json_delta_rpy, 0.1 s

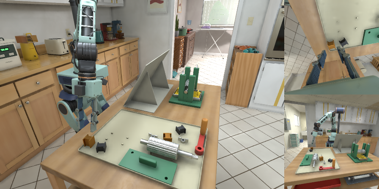R 400 -418 100, 1 -26 -97, 100 7 -1, 47. Base. Camera 824 -807 487, -38 81 -44, 91 41 -3

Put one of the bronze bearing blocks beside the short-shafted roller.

{"arm": {"position": {"x": 0.7, "y": -1.2, "z": -10.5}}}
